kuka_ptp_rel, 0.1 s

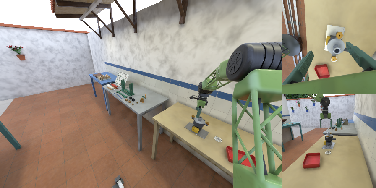R joints -15 36 90 0 54 97, 877 218 219, 0 0 -100, 99 13 0, 104. Torso joints 587. Base. Camera 16 247 740, 74 51 -43, 57 -82 0

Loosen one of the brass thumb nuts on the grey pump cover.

PTP_REL {A1 0.81, A2 0.10, A3 0.39, A4 0.08, A5 -0.48, A6 3.16}
GRIP(64.0)
